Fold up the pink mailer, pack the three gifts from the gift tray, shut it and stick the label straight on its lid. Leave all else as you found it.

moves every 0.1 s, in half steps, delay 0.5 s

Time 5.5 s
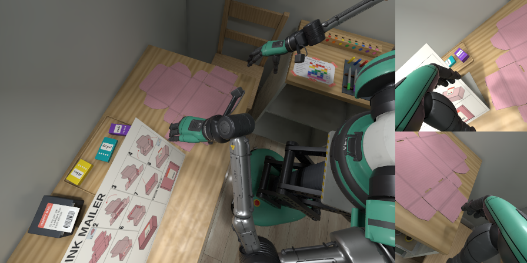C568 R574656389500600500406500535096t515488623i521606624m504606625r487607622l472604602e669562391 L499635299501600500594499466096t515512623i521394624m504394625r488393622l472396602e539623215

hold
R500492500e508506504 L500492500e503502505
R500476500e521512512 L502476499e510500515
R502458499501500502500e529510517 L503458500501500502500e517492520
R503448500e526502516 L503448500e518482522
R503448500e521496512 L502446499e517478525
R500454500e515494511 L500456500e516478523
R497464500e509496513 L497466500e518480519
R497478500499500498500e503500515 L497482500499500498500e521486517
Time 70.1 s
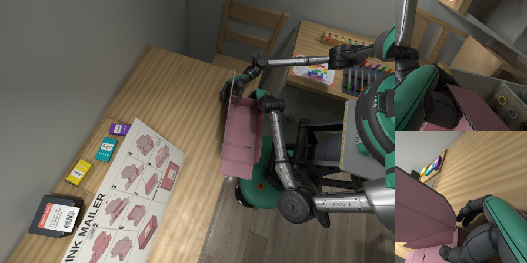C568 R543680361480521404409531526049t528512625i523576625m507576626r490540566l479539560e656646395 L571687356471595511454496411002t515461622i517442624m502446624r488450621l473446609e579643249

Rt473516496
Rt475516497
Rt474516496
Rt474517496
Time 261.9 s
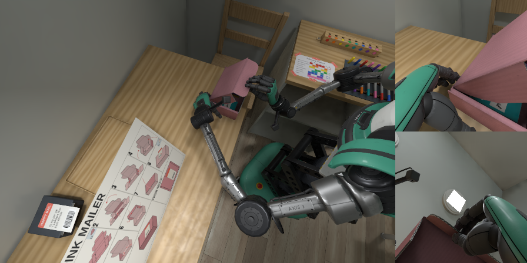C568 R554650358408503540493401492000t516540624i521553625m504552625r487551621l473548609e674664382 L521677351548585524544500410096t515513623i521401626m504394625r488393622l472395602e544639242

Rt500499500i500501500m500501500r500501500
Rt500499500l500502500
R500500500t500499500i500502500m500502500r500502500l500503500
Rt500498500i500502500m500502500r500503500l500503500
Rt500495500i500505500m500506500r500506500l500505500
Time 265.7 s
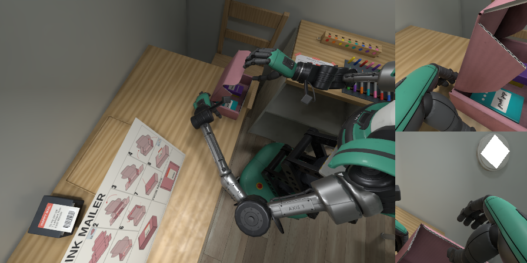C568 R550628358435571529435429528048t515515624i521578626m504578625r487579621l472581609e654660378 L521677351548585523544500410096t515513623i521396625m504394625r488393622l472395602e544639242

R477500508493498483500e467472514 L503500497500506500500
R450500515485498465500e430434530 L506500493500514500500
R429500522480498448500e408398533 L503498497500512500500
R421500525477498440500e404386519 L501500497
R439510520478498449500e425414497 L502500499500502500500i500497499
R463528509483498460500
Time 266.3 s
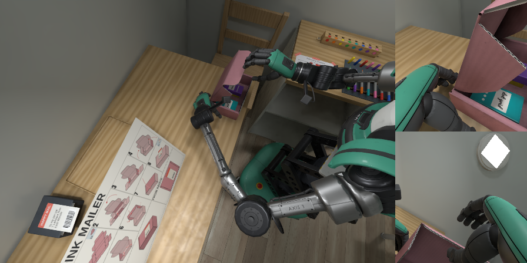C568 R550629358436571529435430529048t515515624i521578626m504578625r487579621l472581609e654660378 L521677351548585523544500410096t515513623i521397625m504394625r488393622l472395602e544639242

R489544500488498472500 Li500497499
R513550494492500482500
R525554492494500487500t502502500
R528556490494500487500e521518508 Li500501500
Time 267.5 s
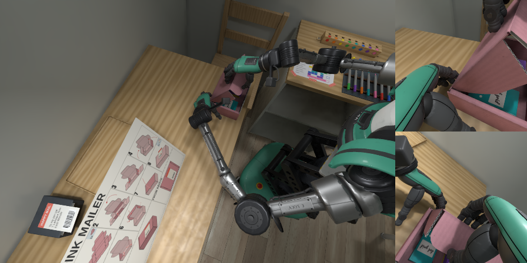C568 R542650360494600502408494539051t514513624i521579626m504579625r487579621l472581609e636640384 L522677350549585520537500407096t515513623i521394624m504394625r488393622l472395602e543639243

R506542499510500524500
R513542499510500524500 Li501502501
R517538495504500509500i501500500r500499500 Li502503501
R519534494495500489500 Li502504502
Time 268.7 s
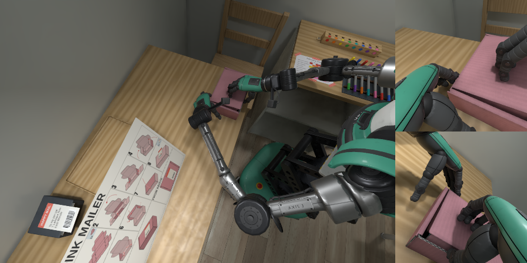C568 R549670357489599504408488538051t515514624i521578625m504583625r487574621l472576609e648652384 L522677350549585520538500407096t515512623i522396625m504394625r488393622l472395602e543639243

hold
Ri500498501m500501501
hold
L497500499
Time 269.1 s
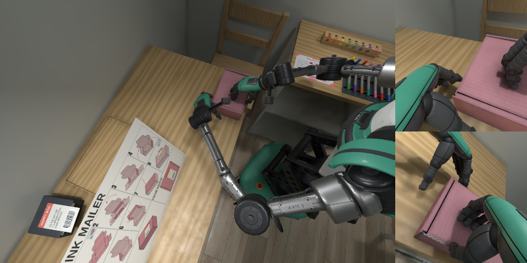C568 R552672356505600498408505539040t516522623i521579625m504577625r487576621l472580609e645650383 L522677350549585520537500407096t515513623i522399626m504394625r488393622l472395602e543640243

Ri501497500
Ri501497500
L498502501
Ri501497500m499501500
Ri501496500 L490498498t500496501i500503500m500504500r500504500l500503502
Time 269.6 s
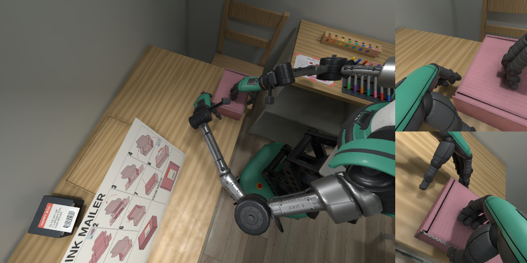C568 R553672355504600498408505539049t515515624i521580625m504578625r487578621l472581609e645650383 L522677350549585520537500407096t515513623i521397625m504394625r488393622l472395602e543640243

L467494488t500490501i500509500m500510500r500510500l500507504
R496512500 L448484470t500489501i500509500m500512500r500511499l500508504
R482512499 L444468441t500487500i500507499m500512500r500510499l500508504
R471512497m500502501 L458450422t500487500i500508499m500512500r500511500l500509504e496460450
R463510496i501501501 L487434425t500487500i500511500m500512500r500513500
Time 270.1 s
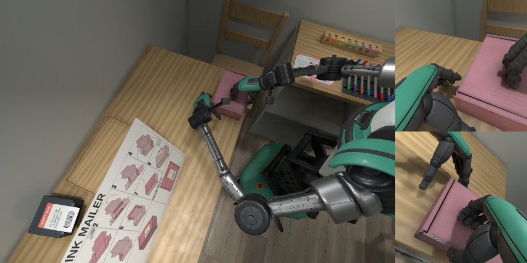C568 R553672355504600498408505539048t515515624i521580625m504578625r487578621l472581609e645650383 L522678350549585520537500407096t515513623i521397625m504394625r488393622l472395602e543640243

R462510497i501505502m501505502 L511430445t500486500i500511500m500512500r500513500l501510502
R461510499i500508502 L524448470t500488500i500512500m500512500r500512500l501512500
R466502502i500510502m501507502 L528466488t500490500i500512500m500512500r500512500l500511500
R479480502i500513501m500508502 L527472497t500499500i500502500m500501500r500506500l500508499
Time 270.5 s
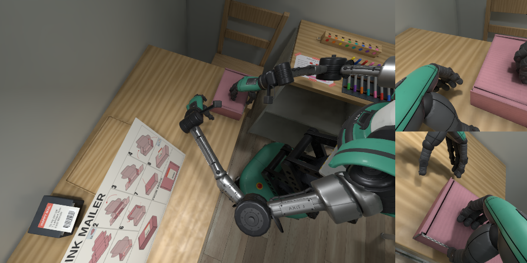C568 R551672356505600498408505539045t515515624i521575625m503577625r487578621l472581609e644650383 L513674344549585520537500407078t515500624i521408626m504406625r488405621l472404606e543637241

R497454508i501513501 L527472497t500490498i500505499m500503499r500505500l500506500
R520432517i500504500m500501500 L529470496t500499500i500503500m500503500r500502500l500502500
R546432532i500498499m500497499e520468548 L533468495t500497500l500502500
R569456549m500496499e550476566 L533468495t500495500i500504500m500502500
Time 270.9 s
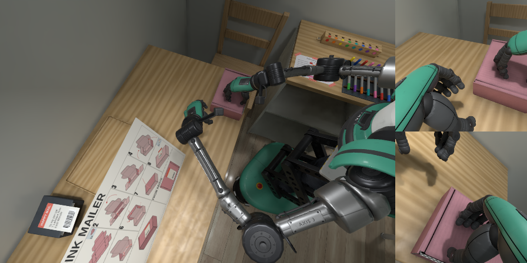C568 R544672355505600498408506539042t515515624i521569625m504575624r487578621l472581609e638647380 L514661331548585520538501407048t515484624i521421626m504421625r488421621l473417610e543628229

R583478562e571496563 L531470496t500501500i501500500
R589490566i500499500e581510552 L529472496t500501500l500501500
R589490566e587508545 L528470494i500499500
R589488566 L528470494
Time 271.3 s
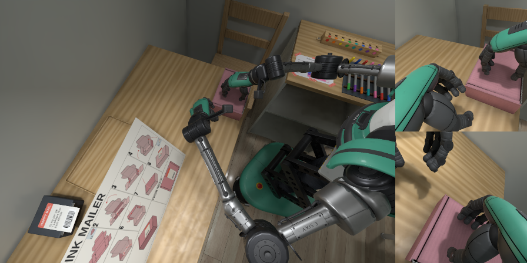C568 R543664357506600497408507539052t515515624i522582626m504582626r487578621l472581609e636644381 L520655330549585520537500407033t515476623i521428625m504427625r488429622l473426609e544624225

R589488564 L530470494
R586490563 L528470494
R578492556501500497500 L524476496
R563492545 L514488498
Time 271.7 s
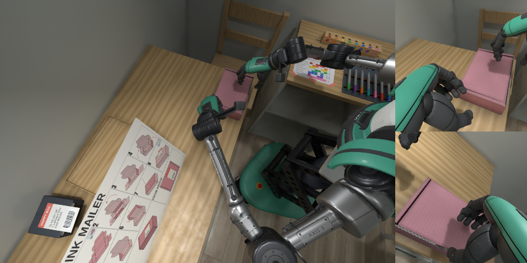C568 R560657369506600497408506539049t515515624i521579625m504579625r487578621l472581609e650642393 L526648329549585520537500407031t515476624i521430625m504430625r488429622l473427609e545620221

R541494530 L504496498
R519498514
R504500505
hold
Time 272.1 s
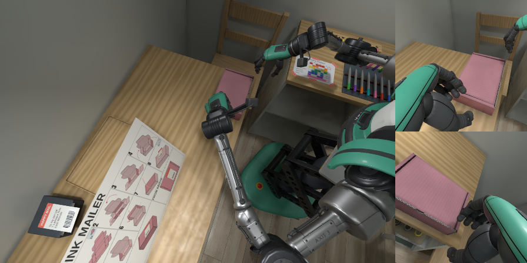C568 R578654382506600497408506539048t515515624i521578625m504578625r487578621l472581609e670642401 L532642328549585520537500407032t515477624i521430625m504430625r488429622l473427609e546615218

hold
hold
hold
L502500499
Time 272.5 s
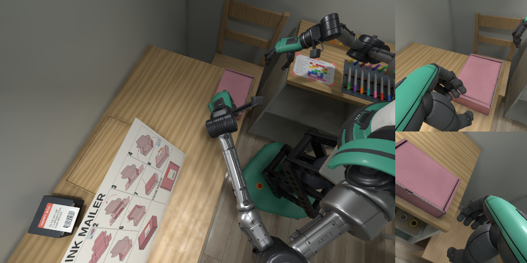C568 R588653389506600497408507539048t515515624i521578625m504578625r487578621l472581609e680641403 L534640328549585520537500407032t515477624i521430625m504430625r488429622l473427609e546614217

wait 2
L500498500
hold
E501500
E514499
E541498
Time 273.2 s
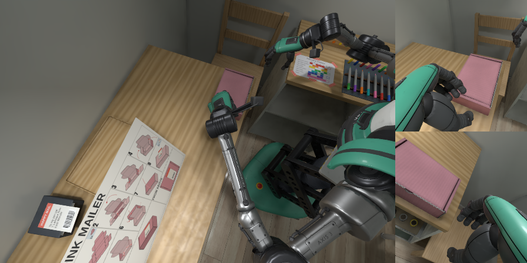C568 R588653389507600497408507539048t515515624i521578625m504578625r487578621l472581609e680641403 L534640328549585520537500407032t515477624i521430625m504430625r488429622l473427609e546614217

E575496
E604495
E620494
E618495
E597496
E563497
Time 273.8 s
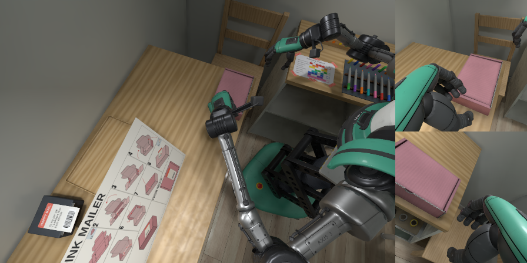C568 R588653389507600497408507539048t515515624i521578625m504578625r487578621l472581609e680641403 L534640328549585520537500407032t515477624i521430625m504430625r488429622l473427609e546614217

hold
hold
hold
hold
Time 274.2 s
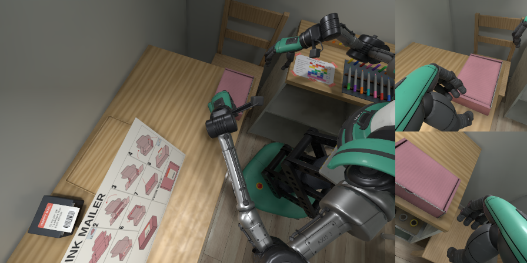C568 R588653389507600497408507539048t515515624i521578625m504578625r487578621l472581609e680641403 L534640328549585520537500407032t515477624i521430625m504430625r488429622l473427609e546614217

hold
hold
E498500
E484501
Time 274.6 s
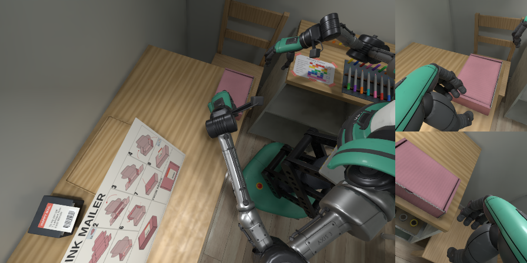C568 R588653389507600497408507539048t515515624i521578625m504578625r487578621l472581609e680641403 L534640328549585520537500407032t515477624i521430625m504430625r488429622l473427609e546614217

E457502
E422504
E392505
E374505
E372505
E386505
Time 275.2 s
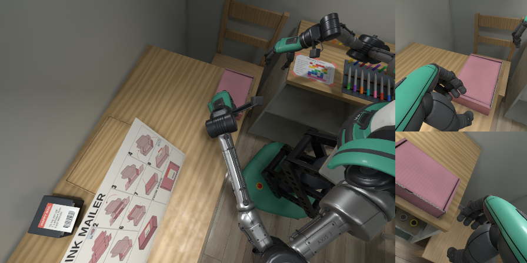C568 R588653389507600497408507539048t515515624i521578625m504578625r487578621l472581609e680641403 L534640328549585520537500407032t515477624i521430625m504430625r488429622l473427609e546614217

E416504
hold
hold
hold
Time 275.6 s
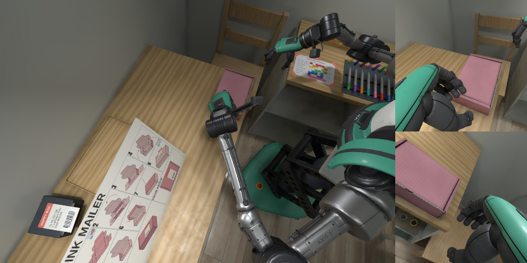C568 R588653389507600497408507539048t515515624i521578625m504578625r487578621l472581609e680641403 L534640328549585520537500407032t515477624i521430625m504430625r488429622l473427609e546614217

hold
hold
hold
hold
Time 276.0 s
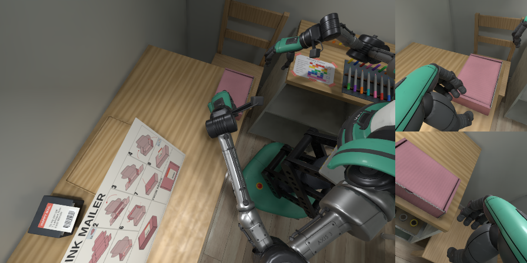C568 R588653389507600497408507539048t515515624i521578625m504578625r487578621l472581609e680641403 L534640328549585520537500407032t515477624i521430625m504430625r488429622l473427609e546614217

hold
B499503500
B497508499
B496513498
B495517498
B493522498
B491526497
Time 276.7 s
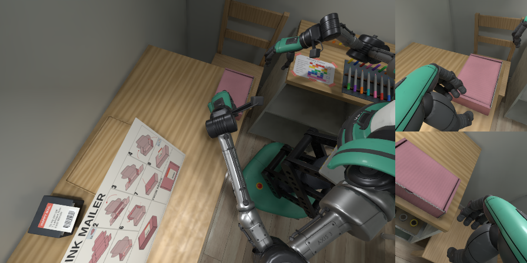C568 R588653389507600497408507539048t515515624i521578625m504578625r487578621l472581609e680641403 L534640328549585520537500407032t515477624i521430625m504430625r488429622l473427609e546614217

B490530496
B490533496
B489537496
B487541495
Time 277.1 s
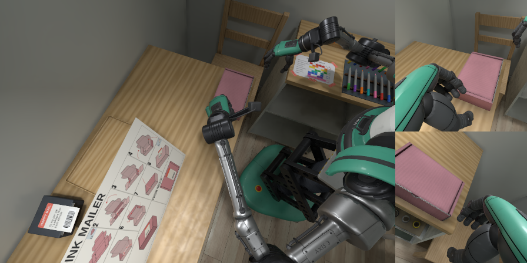C568 R586653384507600497408507540048t515515624i521578625m504578625r487578621l472581609e678641398 L532640323549585519537500407032t515477624i521430625m504430625r488429622l473427609e544614213

B486544494
B485546494
B485549495
B484551494
